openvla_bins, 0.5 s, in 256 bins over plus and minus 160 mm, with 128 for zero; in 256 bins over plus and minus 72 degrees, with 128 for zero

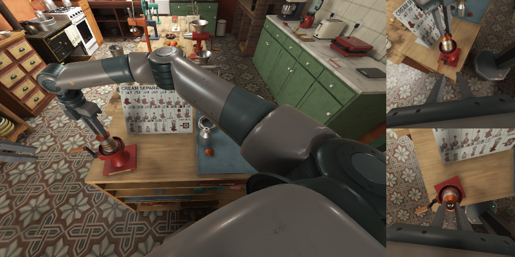R -406 17 635, 0 64 77, 95 24 -20, 28. L -580 93 525, 40 32 86, 60 62 -51, 36. Base. Head -32 50. Camera 1598, 0 -63 -77

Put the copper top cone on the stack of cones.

128 136 137 128 128 128 1 128 128 128 128 128 128 71 128 128 128 128 128
